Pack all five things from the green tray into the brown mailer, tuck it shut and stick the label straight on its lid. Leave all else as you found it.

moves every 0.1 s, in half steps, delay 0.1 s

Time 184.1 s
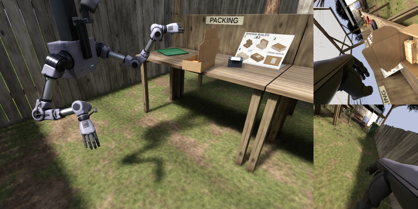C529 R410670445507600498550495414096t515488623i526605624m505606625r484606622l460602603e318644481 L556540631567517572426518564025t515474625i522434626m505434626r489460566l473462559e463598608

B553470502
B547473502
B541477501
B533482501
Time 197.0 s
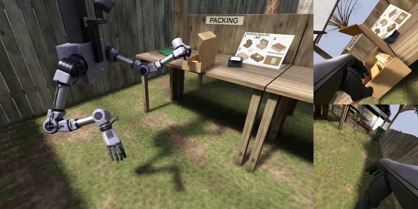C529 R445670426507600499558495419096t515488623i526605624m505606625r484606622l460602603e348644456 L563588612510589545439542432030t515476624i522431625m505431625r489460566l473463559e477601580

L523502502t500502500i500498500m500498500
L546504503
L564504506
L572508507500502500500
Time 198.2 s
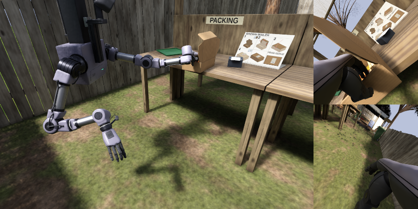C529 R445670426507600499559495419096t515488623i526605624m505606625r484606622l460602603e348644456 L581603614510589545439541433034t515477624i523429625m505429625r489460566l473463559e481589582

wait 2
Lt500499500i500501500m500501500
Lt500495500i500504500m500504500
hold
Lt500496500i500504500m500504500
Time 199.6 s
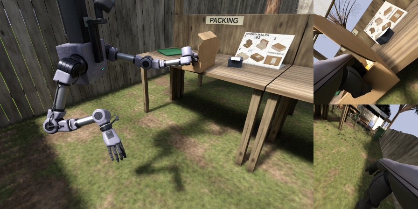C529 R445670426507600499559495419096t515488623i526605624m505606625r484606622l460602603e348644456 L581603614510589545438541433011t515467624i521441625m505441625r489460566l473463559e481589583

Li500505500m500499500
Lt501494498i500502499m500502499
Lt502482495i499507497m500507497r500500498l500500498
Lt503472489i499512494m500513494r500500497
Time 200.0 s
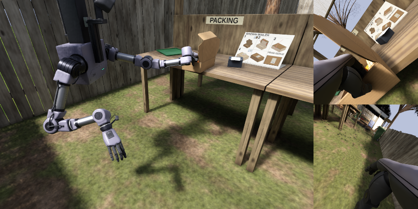C529 R445670426507600499559495419096t515488623i526605624m505606625r484606622l460602603e348644456 L581603614510589545438541433009t515466624i521444625m505442625r489460565l473463559e481589583

L497500501500502500500t503470487i499515493m500514493r500500497l500500497
L487498510500510500500i499516493m500515492r500500497
L475498520500520500500t504473488r500500497l500500498
L461498528500530500500r500500497l500500498
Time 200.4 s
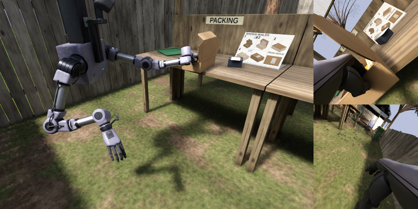C529 R446670426507600499559495419096t515488623i526605624m505606625r484606622l460602603e348644456 L579603615512589544435541436005t515464624i521444625m505443625r489460561l473463556e479598585

L455496532501536498500r500499497l500500498
L451496537501540498500
L452496541501540498500r500499498l500499498
L453496544500538500500
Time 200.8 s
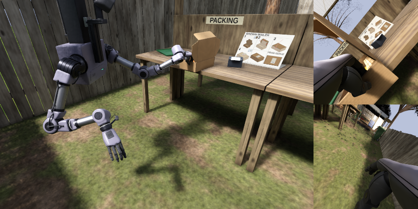C529 R445670426507600499559495419096t515488623i526605624m505606625r484606622l460602603e348644455 L570603622524589539420541456005t516463624i521443625m505444625r488459558l473463554e471617595

L457496545502540501500
L461496545501540498500m500513493r500499499l500499499
L463496546501538498500
L463496550501540498500
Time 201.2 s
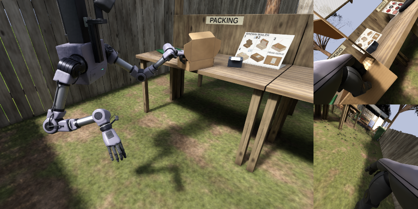C529 R445670426507600499559495419096t515488623i526605624m505606625r484606622l460602603e348644455 L561603632534589531411541481005t516464624i521443625m505444624r488458557l473461552e462625615

L466496553500540500500t502473488r500499499l500499499
L467496556498538499500
L469496559499538497500
L472498562499540497500
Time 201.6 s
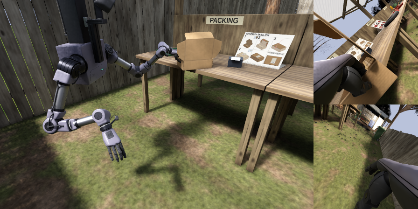C529 R445670426507600499559495419096t515488623i526605624m505606625r484606622l460602603e348644455 L554603643541589520409541507005t516464624i521443625m505444624r488457556l472460551e448620646

L473498563498540499500
L477498564498540499500
L483498566498540499500
L486498568498538499500
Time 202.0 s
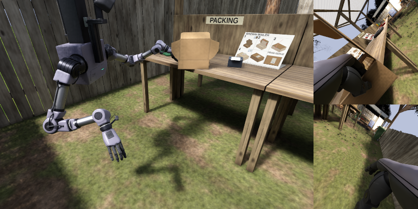C529 R445670426507600499559495419096t515488623i526605624m505606625r484606622l460602603e348644455 L549603655545589508415540534005t516463624i521443625m505444624r488457555l472460551e431597673

L491498572498536499500
L495496573496536499500
L498496572496538499500t501473488
L501496563499538497500
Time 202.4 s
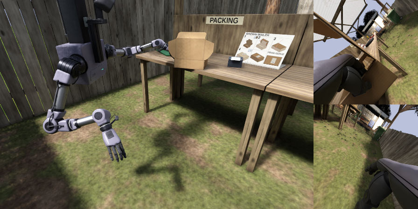C529 R445670426507600499559495419096t515488623i526605624m505606625r484606622l460602603e348644455 L547603669545589494427541555005t516463624i521443625m505444624r488457555l472460551e434590673

L504496555501536498500
L505498543500532500500
L506498534500526500500
L504500517500516500500
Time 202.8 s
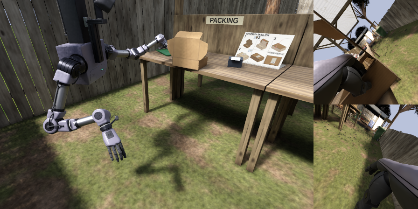C529 R445670426507600499559495419096t515488623i526605624m505606625r484606622l460602603e348644456 L548603680543589482444542572005t516463624i521443625m505444624r488457555l472460551e454585662

L501500503500508500500
L498500499
hold
hold
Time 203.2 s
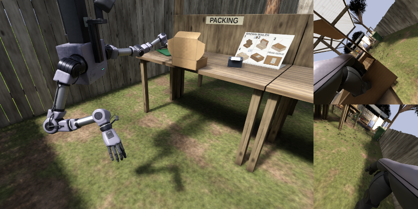C529 R445670426507600499558495419096t515488623i526605624m505606625r484606622l460602603e348644456 L548603681542589480448541575005t516463624i521443625m505444625r488457555l472460551e457582659

hold
E488500
E463501
E434503
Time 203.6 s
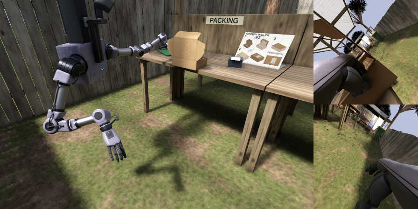C529 R445670426507600499559495419096t515488623i526605624m505606625r484606622l460602603e348644456 L548603681542589480447541574005t516463624i521443625m505444625r488457555l472460551e457582659

E417504
E422503
Lt500473488 E447502
hold
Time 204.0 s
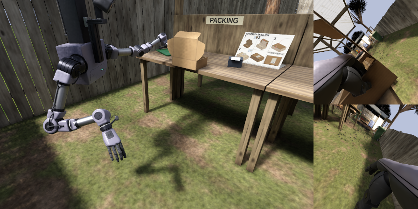C529 R445670426507600499559495419096t515488623i526605624m505606625r484606622l460602603e348644456 L548603681542589480447541574005t516463624i521443625m505444625r488457555l472460551e457582659

hold
hold
hold
hold
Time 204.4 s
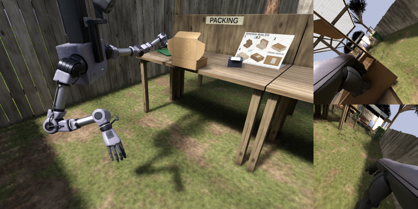C529 R445670426507600499559495419096t515488623i526605624m505606625r484606622l460602603e348644456 L548603681542589480447541574006t515464624i521442626m505444625r488457555l472460551e457582659

hold
Lt500480492i499513495m500510495
Lt500493498i500505499m500503499
Lt500501500i500499500m500499500
hold
Lm500499499
L500498502500500500500t500500499i500499500
Lt500502500i500497500m500497500
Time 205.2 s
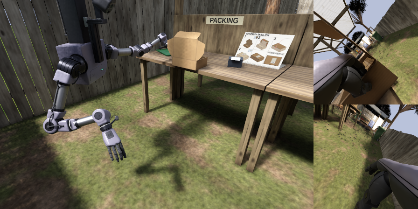C529 R445670426507600499559495419096t515488623i526605624m505606625r484606622l460602603e348644456 L548603681542589480448541574010t516466624i522441626m505442625r488457555l472460551e457581659

L500500500t499506500i501493499m500493500r500501503l500501502
Lt499510500i501490499m500489500r500501505l500502505
Lt500507500i501493500m500492500r500501505l501502505
Lm500496501r500501506l500501505
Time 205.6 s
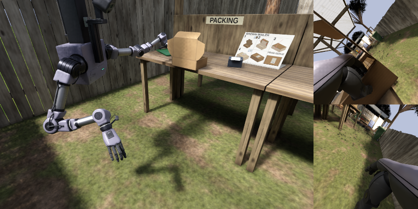C529 R445670426507600499559495419096t515488623i526605624m505606625r484606622l460602603e348644456 L548603681542589480448541574028t515475624i522431625m505432625r488458560l473462555e457582660

Lr500501505l500500504
L500496500r500501504
L498472498r500501502l500500501
L494444496
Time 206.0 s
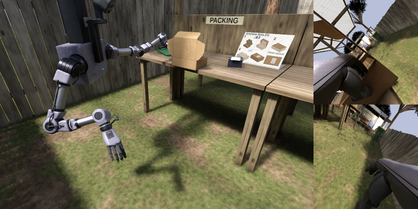C529 R445670426507600499559495419096t515488623i526605624m505606625r484606622l460602603e348644456 L548600681542589480448541574030t515476624i522431625m505431626r489460565l473462559e457581660

L490420502498494502500
L486410512494486504500
L483406529488474506500
L481406541484462509500
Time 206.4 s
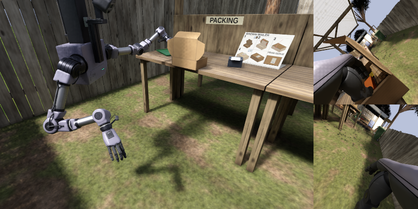C529 R445670426507600499559495419096t515488623i526605624m505606625r484606622l460602603e348644456 L545582684541589481439543566030t515476624i522431625m505431626r489460566l473462559e456576662

L481408543480454509500
L479404541476452507500
L481406531474452505500
L483402523474452503500
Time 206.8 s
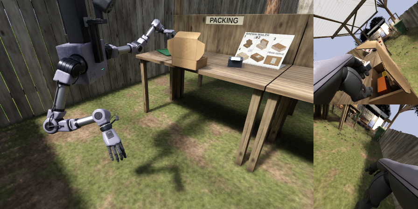C529 R445670426507600499559495419096t515488623i526605624m505606625r484606622l460602603e348644456 L541562692543588481418547534030t515476624i522431625m505431626r489460566l473462559e452573665

L486400504474454501500
L490400486472456497500
L501408458472458495500
L510416434472462491500
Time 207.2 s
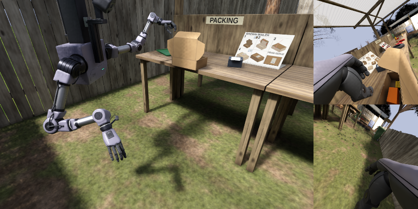C529 R445670426507600499559495419096t515488623i526605624m505606625r484606622l460602603e348644456 L539540689550584479414550496030t515476624i522431625m505431626r489460566l473462559e453572664

L521430407472470489500
L529450393474480489500
L534468383476488489500
L536486381478492489500
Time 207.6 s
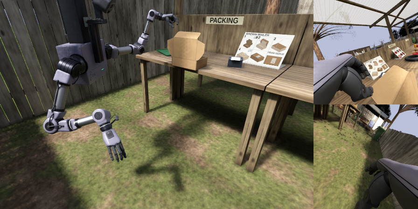C529 R445670426507600499558495419096t515488623i526605624m505606625r484606622l460602603e348644456 L545528667560575473421554471030t515476624i522431625m505431626r489460566l473462559e461577656

L534500383478496491500
L534510381478500491500
L534518379478504493500
L534528381476506493500
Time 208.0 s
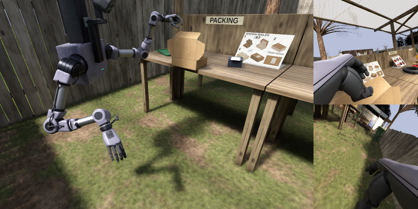C529 R445670426507600499558495419096t515488623i526605624m505606625r484606622l460602603e348644456 L552529641565566462424553462030t515476624i522431625m505431626r489460566l473462559e469586644

L530534383474506495500
L526536385474506495500
L524540385472508495500
L522546385470508497500
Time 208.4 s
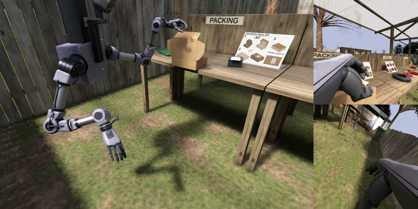C529 R445670426507600499558495419096t515488623i526605624m505606625r484606622l460602603e348644456 L557536615566554447425548455030t515476624i522431625m505431626r489460566l473462559e474598627

L518550387468508499500
L516554385464508499500
L514556389462508499500
L510560388460508501500
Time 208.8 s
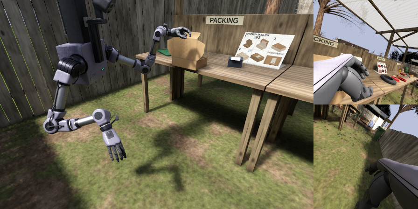C529 R445670426507600499558495419096t515488623i526605624m505606625r484606622l460602603e348644456 L560547590562538431422535448030t515476624i522431625m505431626r489460566l473462559e473612608

L506562390458508503500
L502562390454506504500
L497560394452506506500
L491554402454504506500
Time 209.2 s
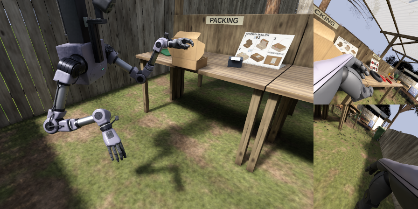C529 R445670426507600499558495419096t515488623i526605624m505606625r484606622l460602603e348644456 L560559566558514420419514444030t515476624i522431625m505431626r489460566l473462559e464624585

L492542424464504505500
L494528448476502505500
L497514474488500502500
L500504494496500500500
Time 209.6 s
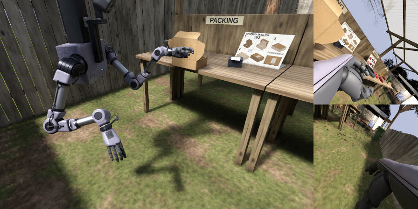C529 R445670426507600499558495419096t515488623i526605624m505606625r484606622l460602603e348644456 L558565554557500418418500443030t515476624i522431625m505431626r489460566l473462559e457628572

hold
hold
hold
B501498505
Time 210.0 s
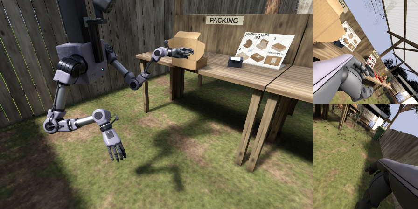C529 R445670426507600499559495419096t515488623i526605624m505606625r484606622l460602603e348644456 L559565554557500418418500443030t515476624i522431625m505431626r489460566l473462559e457628572

B503494513
B505490524
B507487533
B509484542
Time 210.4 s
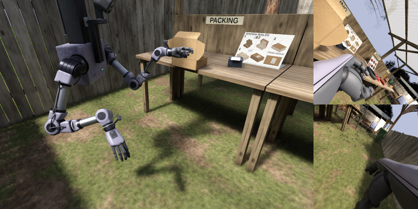C529 R454670427507600499564495423096t515488623i526605624m505606625r484606622l460602603e355644450 L559565561562500421421500438030t515476624i522431625m505431626r489460566l473462559e456628573

B511480551
B513476558
B515474565
B516473569
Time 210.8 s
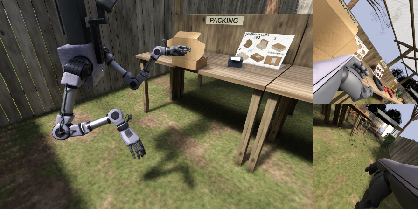C529 R476670431507600500575495435096t515488623i526605624m505606625r484606622l460602603e375644437 L557565581574500433433500426030t515476624i522431625m505431626r489460566l473462559e454628576

B518470576
B519469578
B519468582
B519468583
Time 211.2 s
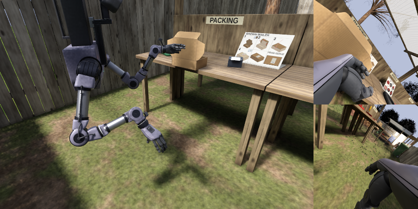C529 R506670443507600502589495454096t515488623i526605624m505606625r484606622l460602603e406644425 L549565608588500452452500412030t515476624i522431625m505431626r489460566l473462559e450628578

B519469581
B519469579
B518469579
B518470576
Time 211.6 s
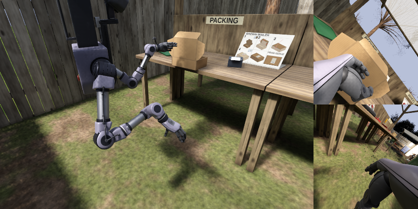C529 R532670462506600504597495476096t515488623i526605624m505606625r484606622l460602603e439644421 L535565632597500474474500403030t515476624i522431625m505431626r489460566l473462559e446628580

L501500498 B516472570
B515475563
B513478557
B511480550
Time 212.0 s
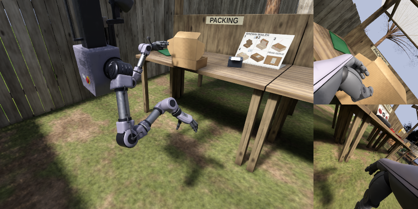C529 R550670481505600505600495496096t515488623i526605624m505606625r484606622l460602603e467644423 L520565649600500493493500400030t515476624i522431625m505431626r489460566l473462559e443628581

B509483542
B507487532
B505491523
B503495513
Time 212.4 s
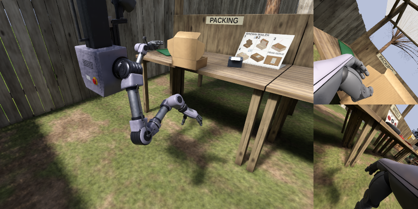C529 R558670493505600505600495506096t515488623i526605624m505606625r484606622l460602603e481644427 L511565657600500504504500400030t515476624i522431625m505431626r489460566l473462559e441628581

hold
hold
hold
hold
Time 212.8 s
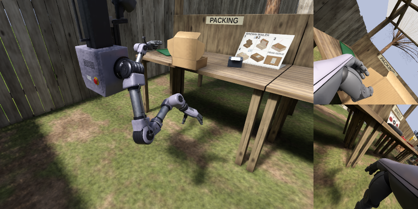C529 R558670494505600505600495507096t515488623i526605624m505606625r484606622l460602603e482644427 L510565657600500505505500400030t515476624i522431625m505431626r489460566l473462559e440628581

hold
hold
Lt509496501i501491501m500497501r500500501
Lt534480495i503473499m500484504r500500513l500501504
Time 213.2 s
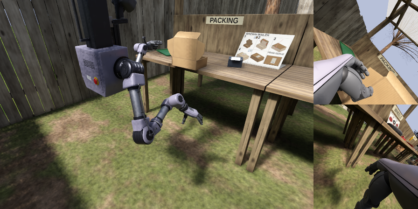C529 R558670494505600505600495507096t515488623i526605624m505606625r484606622l460602603e482644427 L510565657600500505505500400031t518475624i523428626m505430626r489460566l473462559e441628581

Lt549460481i505448488m500454500r499483542l500497522
Lt539445465i506442476m500435487r495435550l494466543
Lt506441457i504461478m500444478r492405520l486428530
Lt488459469i502483486r492416486l484422499
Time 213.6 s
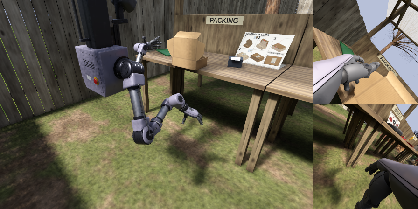C529 R558670494505600505600495507096t515488623i526605624m505606625r484606622l460602603e482644427 L510565657600500505505500400037t571417589i529365606m505364617r484398621l466427605e441628581

Lt486480485i501495494
Lt495495496i501495494m500492493r499490491
Lt497498499r500497496l499495495
Rt511507502i501505498m500502500 Lm500495495r500499498
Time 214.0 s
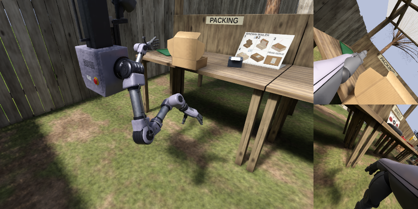C529 R558670494505600505600495507096t515488623i526605624m505606625r484606622l460602603e482644427 L510565657600500505505500400029t558397575i530358598m505349604r480357600l456378586e441628581

Rt543533499i502515493m500510498r499506498l500501499 Lr500498498
Rt558563483i503529481m500524494r499515495l499506496
Rt543584463i503528479m500538483r497527485l497514489
Rt498583454i503523478m500533480r497529480l496517486
